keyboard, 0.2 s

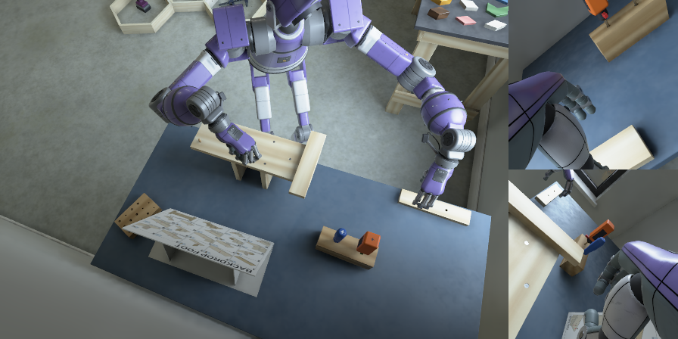R -101 903 443, -4 96 -26, 89 -9 -45, 12, tips 18 28 106, 18 66 108, 6 43 74, -10 40 66. L 484 1100 396, 0 100 0, 41 0 91, 76, tips 15 -2 124, 21 -92 125, 4 -92 125, -12 -93 122. Base. Camera 1194, -7 91 41, 100 8 0

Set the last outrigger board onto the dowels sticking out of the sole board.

L> d4 f26 s2 q1 x1
